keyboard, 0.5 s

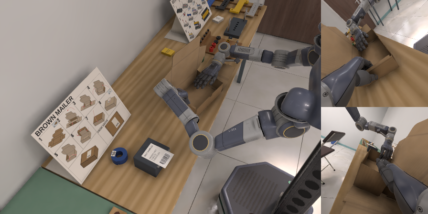R 248 1052 1088, -14 87 -48, -65 -44 -62, 27, tips 49 106 74, 27 143 97, 5 153 102, -18 145 97, -39 122 86. L 81 1016 923, -1 100 1, -61 0 -79, 3, tips 15 -50 124, 20 -69 125, 3 -68 128, -13 -70 121, -27 -71 109. Base. Camera 1063, -1 74 67, 100 2 0

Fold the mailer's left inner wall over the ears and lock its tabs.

R> a3 r60 s16 i3 e10 l2 thumb 2 0 0 little 0 1 -2 L> a2 f6 s1 x3 thumb -3 11 10 index 0 -9 2 middle 0 -2 2 little 0 2 0
